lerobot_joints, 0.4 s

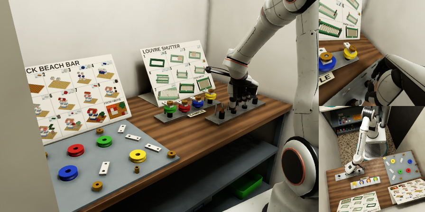R joints 22 16 114 -65 32 75, 596 -290 860, 3 -5 -100, 52 -86 5, 8, tips 24 46 154, 25 88 157, 9 61 105, -14 57 94, -31 56 85. Torso joints 427. Base. Camera -155 471 1330, 81 -41 -41, -45 -89 -1
{"j1.pos": 21.6, "j2.pos": 15.8, "j3.pos": 114.1, "j4.pos": -64.9, "j5.pos": 32.2, "j6.pos": 75.4, "grip.pos": 6, "thumb_x.pos": 24.3, "thumb_y.pos": 45.7, "thumb_z.pos": 154.2, "index_x.pos": 24.8, "index_y.pos": 88.3, "index_z.pos": 156.9, "middle_x.pos": 9.1, "middle_y.pos": 61.4, "middle_z.pos": 105.3, "ring_x.pos": -14.0, "ring_y.pos": 56.9, "ring_z.pos": 93.9, "little_x.pos": -30.7, "little_y.pos": 55.5, "little_z.pos": 84.6, "t1.pos": 427.4, "forward.pos": 0.0, "left.pos": 0.0, "turn_left.pos": 0.0}

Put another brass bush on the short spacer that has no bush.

{"j1.pos": 18.1, "j2.pos": 7.4, "j3.pos": 114.5, "j4.pos": -56.9, "j5.pos": 41.0, "j6.pos": 63.8, "grip.pos": 7, "thumb_x.pos": 24.3, "thumb_y.pos": 44.7, "thumb_z.pos": 155.2, "index_x.pos": 24.7, "index_y.pos": 89.3, "index_z.pos": 156.9, "middle_x.pos": 9.1, "middle_y.pos": 61.6, "middle_z.pos": 105.6, "ring_x.pos": -14.1, "ring_y.pos": 56.9, "ring_z.pos": 93.4, "little_x.pos": -30.5, "little_y.pos": 55.9, "little_z.pos": 84.4, "t1.pos": 427.2, "forward.pos": -0.1, "left.pos": -0.2, "turn_left.pos": 0.0}
